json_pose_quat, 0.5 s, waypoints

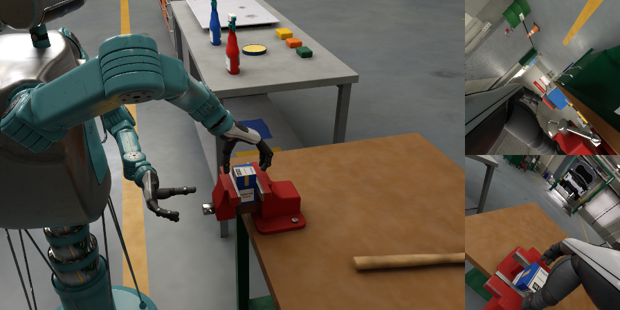R 502 -195 158, -1 0 -100, 100 0 -1, 76, tips 15 1 125, 21 92 125, 4 92 125. L 342 -172 56, 87 -49 -1, 49 87 0, 96, tips 15 12 123, 21 -106 124, 4 -106 125. Camera 290 -1080 756, 17 83 -53, 98 -22 -2
{"right": {"position": [0.502, -0.195, 0.158], "rotation": [0.002, -0.707, -0.708, 0.003], "gripper": 0.076, "thumb": [0.015, 0.001, 0.125], "index": [0.021, 0.092, 0.125], "middle": [0.004, 0.092, 0.125]}, "left": {"position": [0.342, -0.172, 0.056], "rotation": [0.682, 0.181, 0.686, -0.181], "gripper": 0.096, "thumb": [0.015, 0.012, 0.123], "index": [0.021, -0.106, 0.124], "middle": [0.004, -0.106, 0.125]}}

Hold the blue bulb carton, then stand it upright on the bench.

{"right": {"position": [0.502, -0.195, 0.152], "rotation": [0.000, -0.707, -0.708, -0.001]}, "left": {"position": [0.342, -0.172, 0.050]}}
